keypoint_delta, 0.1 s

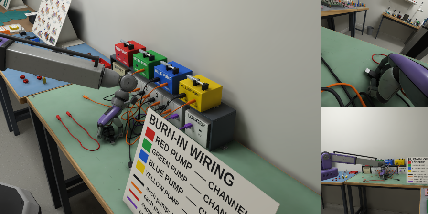R -191 735 984, 16 95 -28, -90 3 -43, 1, tips 18 33 104, 18 62 104, 7 36 87, -8 31 78, -18 32 70. Base. Camera 1530, 0 51 86, 100 1 0

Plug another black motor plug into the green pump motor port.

R500504500496500499504500502t500505497i501495498m500499496r500499496l501499498 B500500500
